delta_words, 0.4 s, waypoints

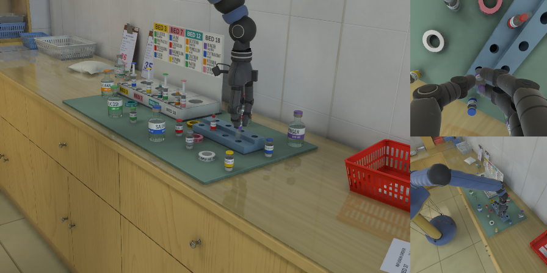R 116 438 1354, 2 100 0, 37 -1 93, 4, tips 0 -15 176, 15 11 178, -15 12 178. Base. Camera 544, 1 34 94, 100 -4 0

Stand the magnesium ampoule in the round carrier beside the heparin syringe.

R left 25 up 75 away 34 tipaway 0 close 4t500507498i500495499m500494498 B500500500
